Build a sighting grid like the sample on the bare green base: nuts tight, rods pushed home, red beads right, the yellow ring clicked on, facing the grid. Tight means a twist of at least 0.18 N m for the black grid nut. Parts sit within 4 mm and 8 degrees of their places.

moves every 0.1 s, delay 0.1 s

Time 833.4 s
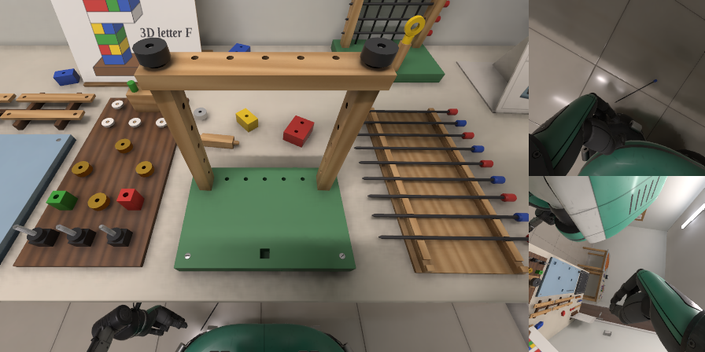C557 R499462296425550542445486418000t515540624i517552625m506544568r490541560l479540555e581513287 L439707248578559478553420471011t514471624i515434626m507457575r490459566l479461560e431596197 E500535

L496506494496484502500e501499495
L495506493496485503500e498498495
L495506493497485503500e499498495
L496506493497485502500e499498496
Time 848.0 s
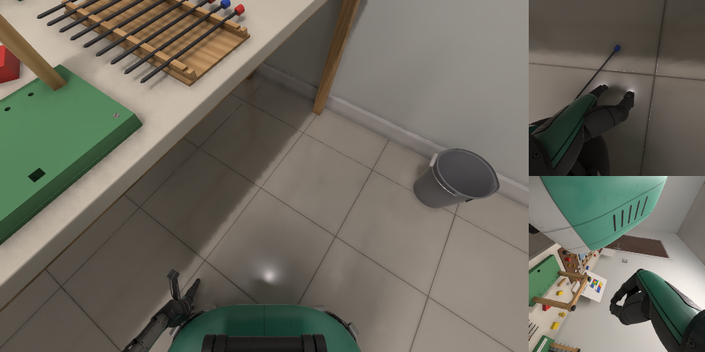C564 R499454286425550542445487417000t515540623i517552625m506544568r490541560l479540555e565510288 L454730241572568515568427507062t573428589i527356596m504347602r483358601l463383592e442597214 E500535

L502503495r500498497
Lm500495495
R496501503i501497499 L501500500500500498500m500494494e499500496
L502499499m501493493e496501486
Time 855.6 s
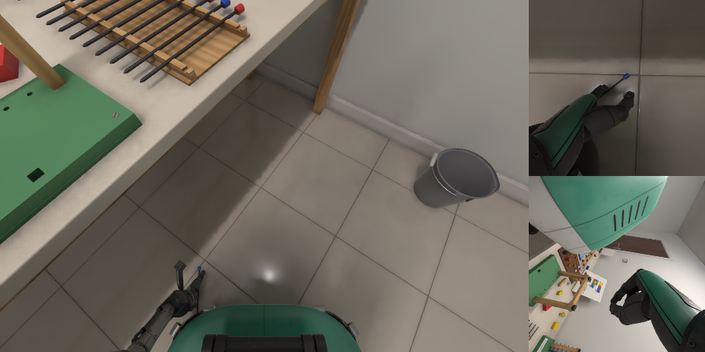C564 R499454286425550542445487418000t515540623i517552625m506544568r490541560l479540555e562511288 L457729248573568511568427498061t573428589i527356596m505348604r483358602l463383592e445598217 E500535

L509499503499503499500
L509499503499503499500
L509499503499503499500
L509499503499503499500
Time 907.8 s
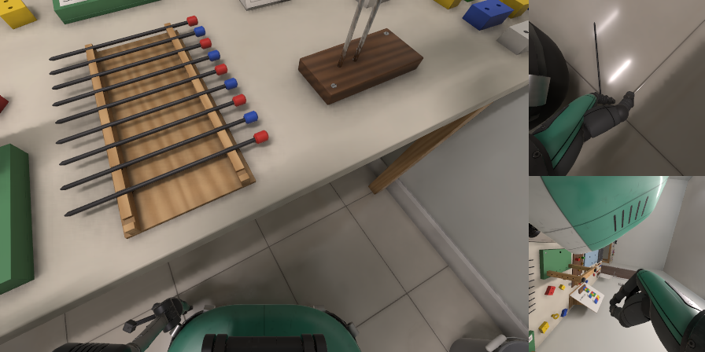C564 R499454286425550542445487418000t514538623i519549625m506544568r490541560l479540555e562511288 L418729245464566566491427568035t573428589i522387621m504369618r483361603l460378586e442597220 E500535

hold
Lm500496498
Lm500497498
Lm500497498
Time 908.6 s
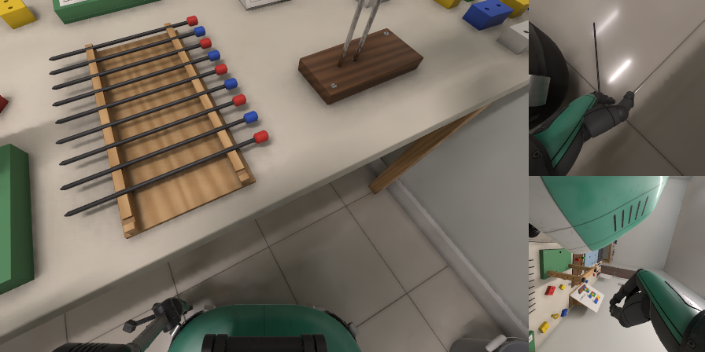C564 R499454286425550542445487418000t514538623i519549625m506544568r490541560l479540555e562511288 L418729245464566566491427568039t573428589i522387621m505362614r483361603l460378586e442597220 E500535

Lm498498499r501501501
Lr501502502
Lr502502502
Lm497497498r502502502
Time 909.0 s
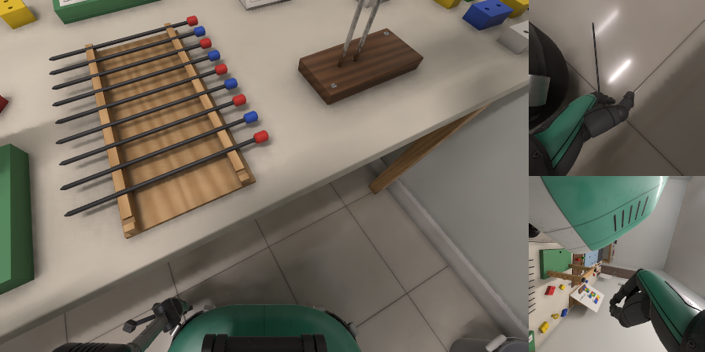C564 R499454286425550542445487418000t514538623i519549625m506544568r490541560l479540555e562511288 L418729245464566566491427568039t573428589i522387621m504361615r483361603l460378586e442597220 E500535

Lm497497497r502502502
Lm497497497
Lm497497497
Lr502500501
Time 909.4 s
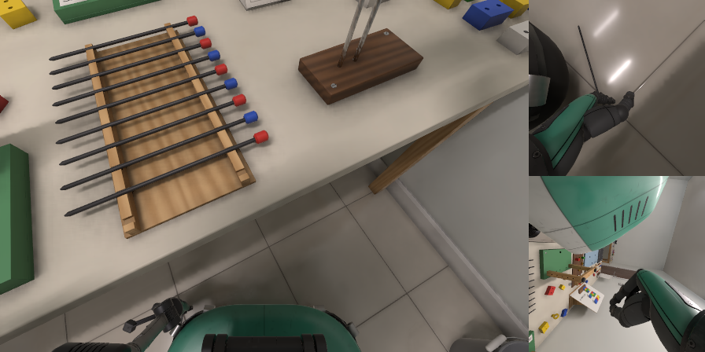C564 R499454286425550542445487418000t514538623i519549625m506544568r490541560l479540555e562511288 L418729245464566566491427568040t573428589i522387621m504360613r483362604l460378586e442597221 E500535

Lm497499499r502500500
Lm498500500r502498499
Lm498501501r502498497
Lm498501502
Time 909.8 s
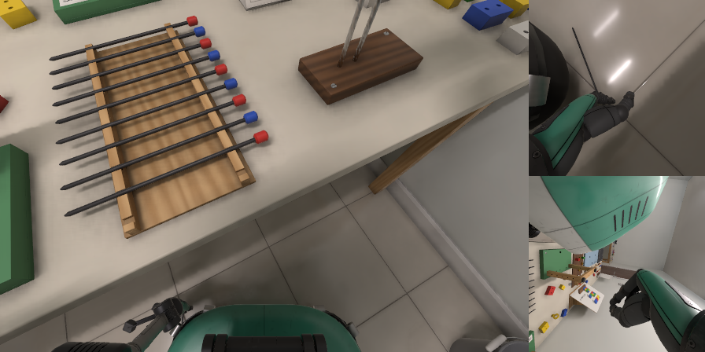C564 R499454286425550542445487418000t514538623i519549625m506544568r490541560l479540555e562511288 L418729245464566566491427568040t573428589i522387621m504360613r483361604l460378586e442597221 E500535

Lm498502502r502498497
L500498500m498502502e499501488
L500497500m498502501r501499499e499501482
L500497500m499500499r500500501e499501481
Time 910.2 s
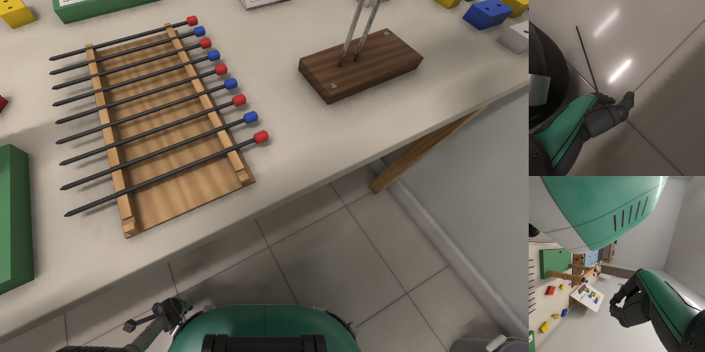C564 R499454286425550542445487418000t514538623i519549625m506544568r490541560l479540555e562511288 L418729245464566566491427568039t573428589i522387621m503362615r484359601l460378586e442597219 E500535

L499496501m500498498r499502502e499500484
L499495500m501498498
L499494500
L500494500m501500500
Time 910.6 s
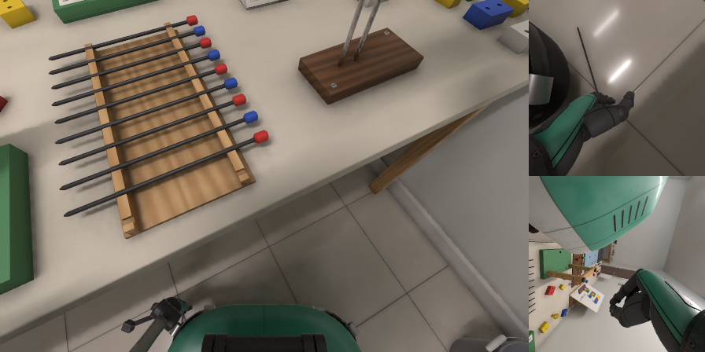C564 R499454286425550542445487418000t514538623i519549625m506544568r490541560l479540555e562511288 L418727245464566566491427568040t573428589i522387621m503360614r484361603l460378586e442597212 E500535

L500494500
L500494499
L500493500
L500492500
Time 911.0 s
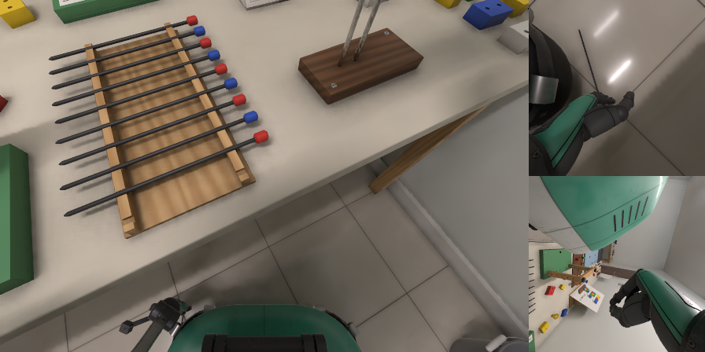C564 R499454286425550542445487417000t514538623i519549625m506544568r490541560l479540555e562511288 L418725245464566566491427568040t573428589i522387621m504361614r484361603l460378586e441597206 E500535

L500492500
L500494500
L500495501
L500497499
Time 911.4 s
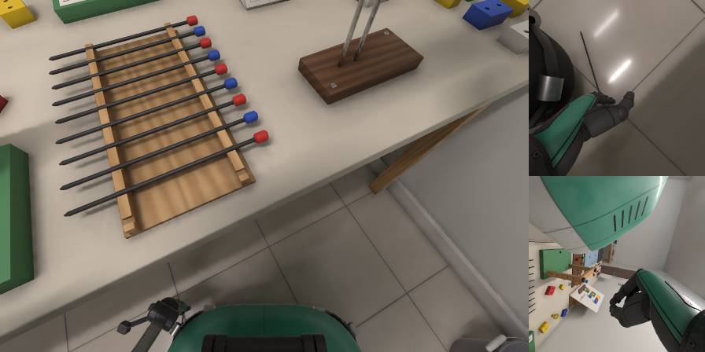C564 R499454286425550542445487417000t514538623i519549625m506544568r490541560l479540555e562511288 L418722245464566566491427568040t573428589i522387621m504361614r484361603l460378586e440596201 E500535

hold
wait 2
Lm500507504r500502502
hold
Lm500507504
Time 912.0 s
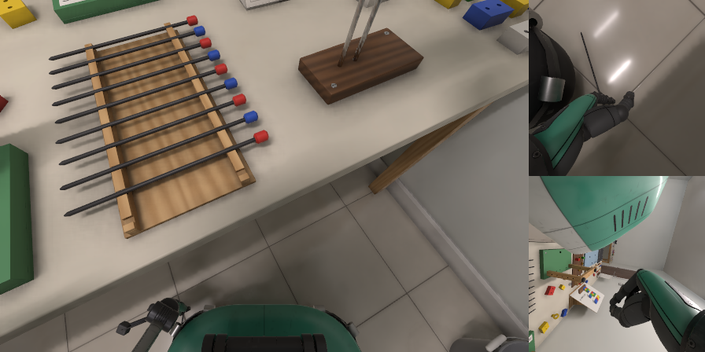C564 R499454286425550542445487418000t514538623i519549625m506544568r490541560l479540555e562511288 L418722245464566566491427568039t573428589i522387621m504362614r484361603l460378586e440595200 E500535

Ri500501500 Lm500507504
Lm500507504
Lm500507504
Lm500506503
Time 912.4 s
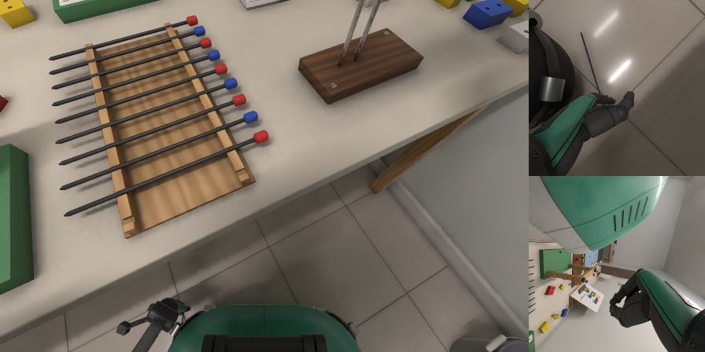C564 R499454286425550542445487418000t514538623i519549625m506544568r490541560l479540555e562511288 L418722245464566566491427568034t573428589i522387621m504372620r484363605l460378586e440595200 E500535

hold
Lm500503501
Lm500502500
hold
Lm500502500
Lm500502500
Lm500503500
hold
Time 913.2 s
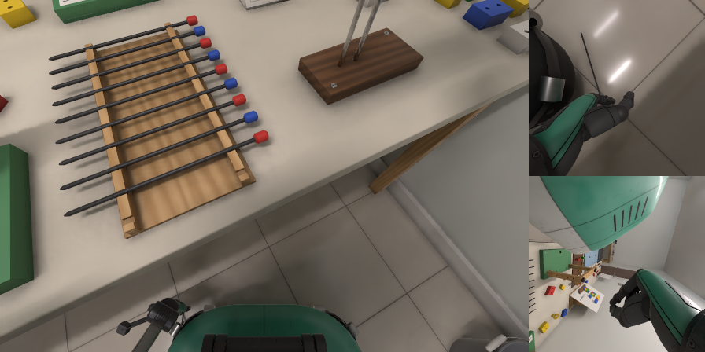C564 R499454286425550542445487418000t514538623i519549625m506544568r490541560l479540555e562511288 L418722245464566566491427568029t573428589i522387621m504382623r484363605l460378586e440595200 E500535

L499499500m500501500
hold
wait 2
L498501499503497500500
L497501499505494499500
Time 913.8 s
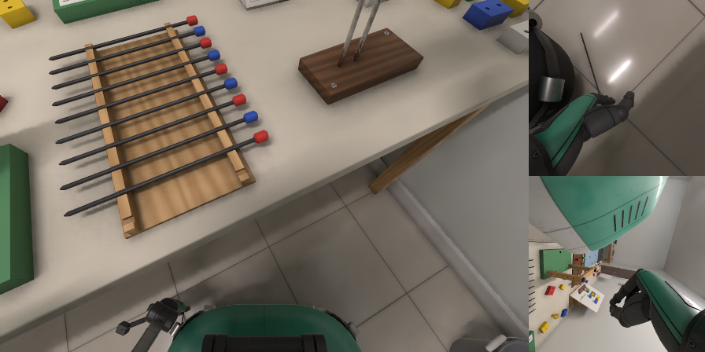C564 R499454286425550542445487418000t514538623i519549625m506544568r490541560l479540555e562511288 L418722245464566566491427568029t573428589i522387621m504382623r484363605l460378586e440595200 E500535

L496501498506492498500
L495501498506491498500
L495502498506491499500
L496501499506492499500
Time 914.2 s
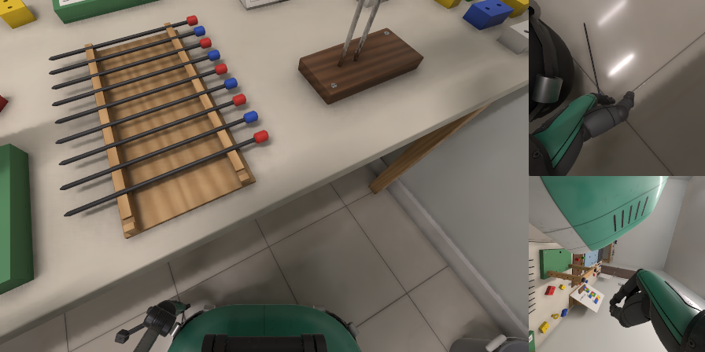C564 R499454286425550542445487418000t514538623i519549625m506544568r490541560l479540555e562511288 L416722244457561567482422560029t573428589i522387621m504382623r484363605l460378586e441596200 E500535

L495501498506492499500
L495501497506491498500
L494501498506491498500
L495501498505492499500
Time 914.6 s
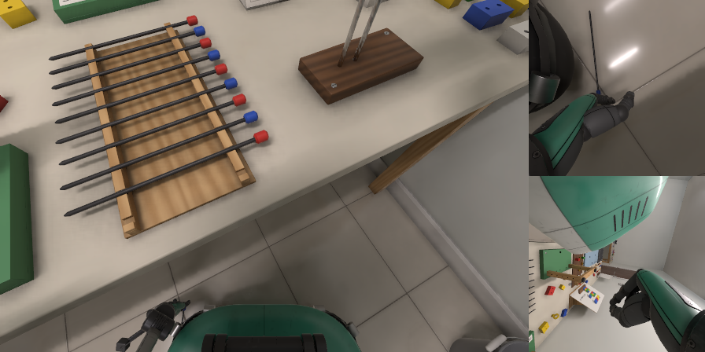C564 R499454286425550542445487418000t514538623i519549625m506544568r490541560l479540555e562511288 L413722243450556566473418550029t573428589i522387621m504382623r484363605l460378586e444596201 E500535

L497500499503495499500
hold
Rt501503499
hold
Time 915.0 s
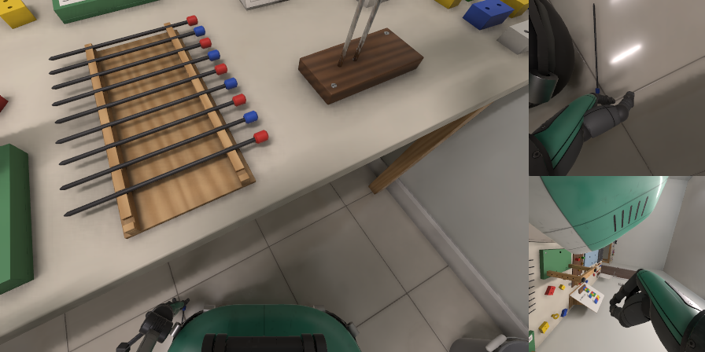C564 R499454286425550542445487418000t514538623i519549625m506544568r490541560l479540555e562511288 L412723243447554565469416545029t573428589i522387621m504382623r484363605l460378586e445596202 E500535

hold
L502501498498500500500
L503503496497499500500
L503503496496499499500
L504503496496499499500
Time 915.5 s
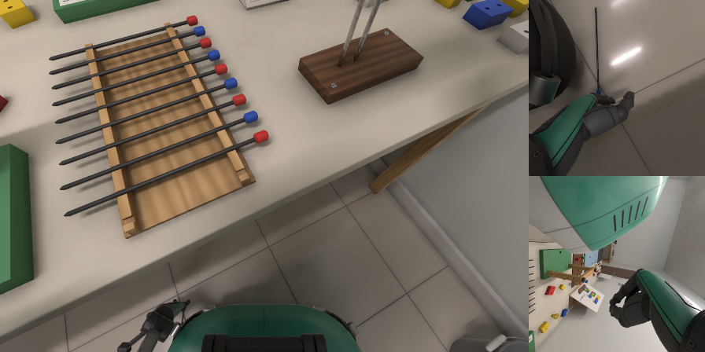C564 R499454286425550542445487418000t514538623i519549625m506544568r490541560l479540555e562511288 L413723242446556563469417547029t573428589i522387621m504382623r484363605l460378586e445596203 E500535

L503503495496500499500
L504503495496499499500
L503503495495499499500
L504503495496499500500
